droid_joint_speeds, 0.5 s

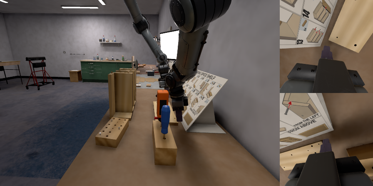R joints 29 15 -90 71 -26 -49 133, 332 -20 915, 22 6 -97, -35 -93 -13, 0. L joints 37 47 -94 65 -24 -3 10, 398 352 913, 17 -21 -96, -99 -2 -17, 0. Torso joints 780. Base. Camera 47 -607 1227, 13 95 -28, 99 -13 2

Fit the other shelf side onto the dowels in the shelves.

[-0.03, -0.12, -0.06, -0.25, 0.15, 0.14, -0.09, 1.00, -0.07, -0.15, 0.00, -0.23, 0.06, 0.06, -0.02, 1.00, 0.000, 0.000, 0.000, 0.000]
